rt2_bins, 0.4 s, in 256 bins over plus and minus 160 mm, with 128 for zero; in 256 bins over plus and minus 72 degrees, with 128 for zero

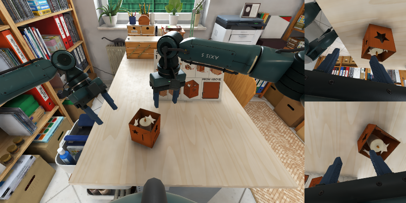R 499 -45 215, 0 0 -100, -34 94 0, 64. L 450 168 199, -24 -52 -82, 91 -42 0, 70. Base. Camera 114 1 550, 76 1 -66, 1 -100 0

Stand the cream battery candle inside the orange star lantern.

1 128 128 128 128 128 128 107 128 128 128 128 128 128 92 128 128 128
